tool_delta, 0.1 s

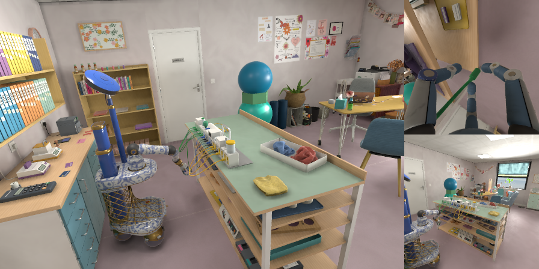R -256 1271 2147, 47 83 30, -87 38 33, 44, tips 0 -30 146, 26 15 147, -26 15 147. Base. Camera 1660, -3 36 93, 100 8 0

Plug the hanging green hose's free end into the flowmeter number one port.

R496507510500501500487t500507500i493496500m507496500 B500500500
